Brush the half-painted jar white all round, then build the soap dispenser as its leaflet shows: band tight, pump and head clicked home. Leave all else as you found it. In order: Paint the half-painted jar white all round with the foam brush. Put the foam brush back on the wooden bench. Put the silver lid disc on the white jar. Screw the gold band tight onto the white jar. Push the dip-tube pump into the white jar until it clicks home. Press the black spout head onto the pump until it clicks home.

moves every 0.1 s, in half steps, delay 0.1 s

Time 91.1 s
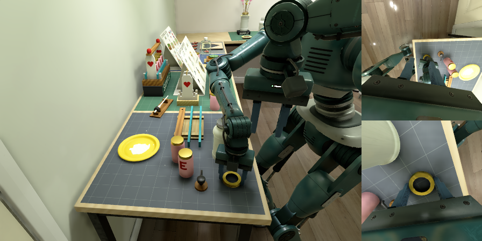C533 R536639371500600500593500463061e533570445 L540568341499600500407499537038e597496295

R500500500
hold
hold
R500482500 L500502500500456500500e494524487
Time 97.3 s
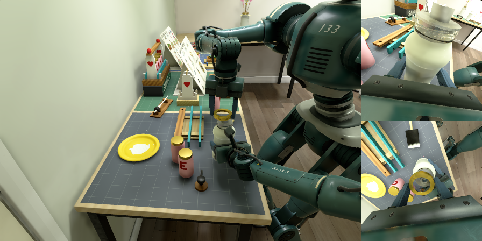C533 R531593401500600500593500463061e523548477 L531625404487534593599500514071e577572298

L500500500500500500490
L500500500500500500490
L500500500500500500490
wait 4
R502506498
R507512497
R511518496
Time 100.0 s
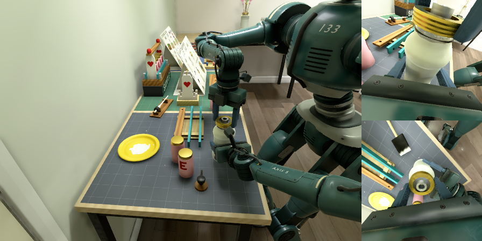C533 R533600400500600500555501416061e524554475 L531625404487534593599500514071e577572298

R502508500498598498500
R502508498498598500500
R502506498498598500500
R502506498498598500500
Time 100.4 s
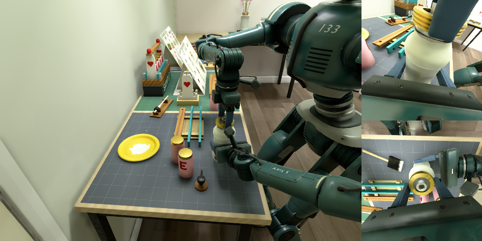C533 R533601400500600501488501401061e525556475 L531625404487534593599500514071e577572298

R502506498496600499500
R500506498496598499500
R500506498498598500500
R500506498498598502500
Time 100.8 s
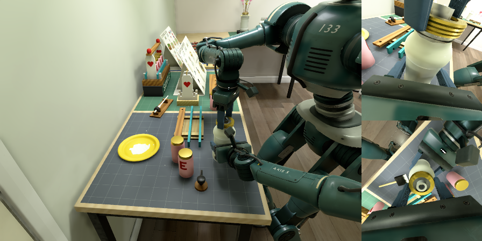C533 R533601400501600501427501432061e525560475 L531625404487534593599500514071e577572298

R500506498498598502500
R500506498498598502500
R500506498498598502500
R500506498498600502500
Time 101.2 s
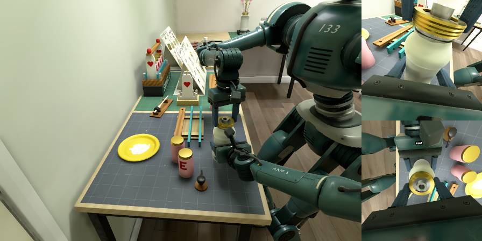C533 R533601400501600501400501496061e527564474 L531625404487534593599500514071e577572298

R500506498498598502500
R498506498500600502500
R498506498499598504500
R498506498499598504500
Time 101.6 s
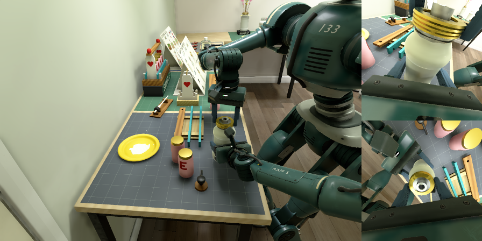C533 R533601400502600500416501555061e528568473 L531625404487534593599500514071e577572298

R498506498500598502500
R498506500500600502500
R498506500502598502500
R500506500502598502500
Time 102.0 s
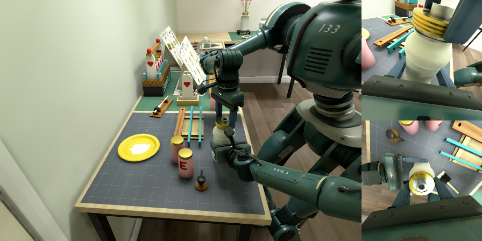C533 R533601400501600499480501598061e530573472 L531625404487534593599500514071e577572298

R500506500502598502500
R500506500502600502500
R498506502502598502500
R498506502502600500500
